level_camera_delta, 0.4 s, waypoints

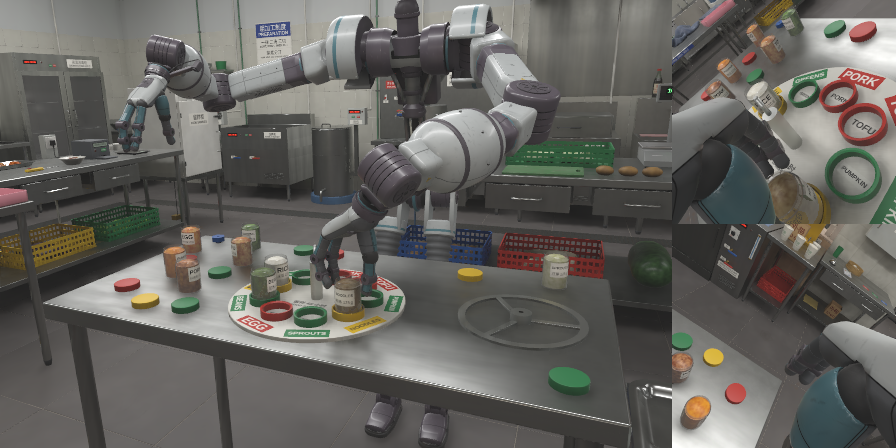R -474 117 1328, 0 100 0, -38 0 -92, 119, tips 21 -14 152, 30 130 154, 6 130 155. L 15 366 949, 0 100 -1, 75 -1 -67, 65, tips 21 -15 153, 30 -101 155, 6 -100 155. Base. Camera 445, -1 25 97, 100 3 0

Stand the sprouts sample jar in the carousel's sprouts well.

R500500500 L530455510501498500516t500508500i500493500m500492500 B500500500
